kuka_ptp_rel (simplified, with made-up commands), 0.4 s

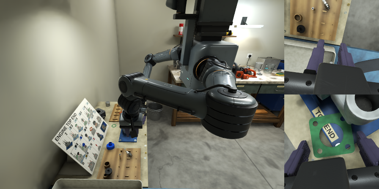R joints 68 44 -122 105 -16 -17 67, 392 -115 26, 20 46 -86, 92 -40 0, 94. L joints 105 73 -104 119 -77 14 46, 399 325 303, 0 -26 -97, -100 1 0, 30. Torso joints 722. Base. Camera 354 830 772, 0 -89 -46, -100 0 0

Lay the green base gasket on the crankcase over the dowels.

R: GRIP(78.0)
